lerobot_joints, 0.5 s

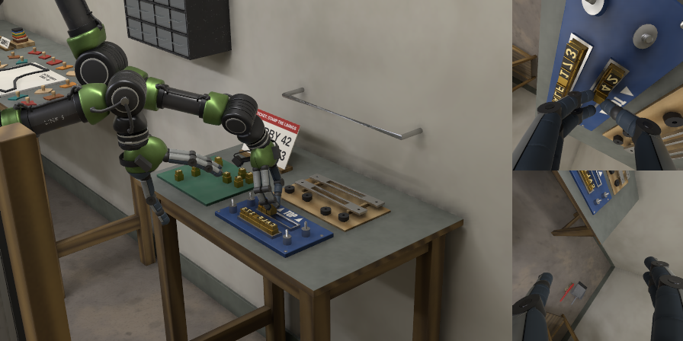R joints 2 -31 135 0 -102 0, 361 -231 229, 67 -2 -74, 74 -2 67, 126, tips 0 -75 146, 12 74 147, -12 74 147. L joints -18 12 66 -26 -56 -90, 568 62 45, 13 -36 -93, 58 78 -22, 6, tips 0 12 145, 12 -13 147, -12 -9 145. Torso joints 825. Base. Camera 348 -1615 888, 10 91 -41, 99 -13 -4
{"right_j1.pos": 2.2, "right_j2.pos": -30.7, "right_j3.pos": 134.5, "right_j4.pos": 0.0, "right_j5.pos": -101.6, "right_j6.pos": -0.4, "right_grip.pos": 100, "right_thumb_x.pos": 0.0, "right_thumb_y.pos": -74.9, "right_thumb_z.pos": 145.6, "right_index_x.pos": 11.5, "right_index_y.pos": 73.7, "right_index_z.pos": 146.7, "right_middle_x.pos": -11.5, "right_middle_y.pos": 73.7, "right_middle_z.pos": 146.7, "left_j1.pos": -17.8, "left_j2.pos": 11.6, "left_j3.pos": 65.8, "left_j4.pos": -25.9, "left_j5.pos": -56.4, "left_j6.pos": -89.8, "left_grip.pos": 5, "left_thumb_x.pos": 0.0, "left_thumb_y.pos": 12.4, "left_thumb_z.pos": 144.9, "left_index_x.pos": 11.5, "left_index_y.pos": -12.9, "left_index_z.pos": 147.1, "left_middle_x.pos": -11.5, "left_middle_y.pos": -9.2, "left_middle_z.pos": 145.4, "t1.pos": 824.9, "forward.pos": 0.0, "left.pos": 0.0, "turn_left.pos": 0.0}

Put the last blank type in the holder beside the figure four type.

{"right_j1.pos": 2.2, "right_j2.pos": -30.7, "right_j3.pos": 134.5, "right_j4.pos": 0.0, "right_j5.pos": -101.6, "right_j6.pos": -0.4, "right_grip.pos": 100, "right_thumb_x.pos": 0.0, "right_thumb_y.pos": -74.8, "right_thumb_z.pos": 145.6, "right_index_x.pos": 11.5, "right_index_y.pos": 73.6, "right_index_z.pos": 146.8, "right_middle_x.pos": -11.5, "right_middle_y.pos": 73.6, "right_middle_z.pos": 146.8, "left_j1.pos": -17.7, "left_j2.pos": 11.8, "left_j3.pos": 64.5, "left_j4.pos": -26.1, "left_j5.pos": -55.4, "left_j6.pos": -89.4, "left_grip.pos": 4, "left_thumb_x.pos": 0.0, "left_thumb_y.pos": 12.5, "left_thumb_z.pos": 145.0, "left_index_x.pos": 11.5, "left_index_y.pos": -13.5, "left_index_z.pos": 147.1, "left_middle_x.pos": -11.5, "left_middle_y.pos": -9.6, "left_middle_z.pos": 145.2, "t1.pos": 824.9, "forward.pos": 0.0, "left.pos": -0.1, "turn_left.pos": 0.0}
